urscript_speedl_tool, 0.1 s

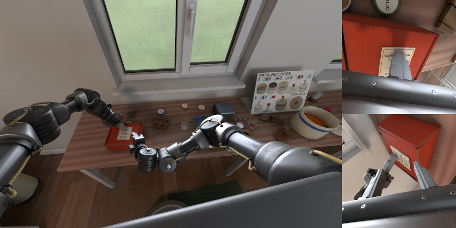R -199 621 340, -50 51 70, 0 81 -59, 60. L -291 669 450, 43 90 0, 90 -43 0, 0. Base. Camera 763, 0 76 64, 100 0 0

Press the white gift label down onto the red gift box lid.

speedl(in_tool([0.016, -0.002, -0.010, 0.00, 0.00, 0.00]), a=5) # right
rq_move(115) # right
speedl(in_tool([0.000, 0.000, 0.000, 0.00, 0.00, 0.00]), a=5) # left
rq_move(249) # left
set_base([0.000, 0.000, 0.00])
